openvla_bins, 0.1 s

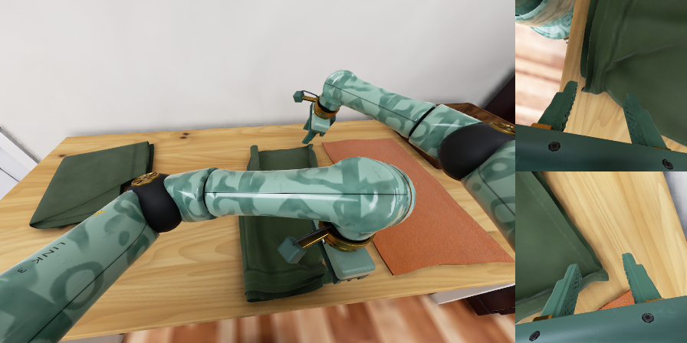R 173 -133 654, -16 37 91, 16 -90 40, 50. L 123 170 356, 1 69 72, -16 -71 69, 55. Base. Head -6 46. Camera 1235, 0 -70 -72

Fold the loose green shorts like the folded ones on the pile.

129 125 122 127 129 129 115 125 124 124 128 124 123 128 128 128 128 128 128
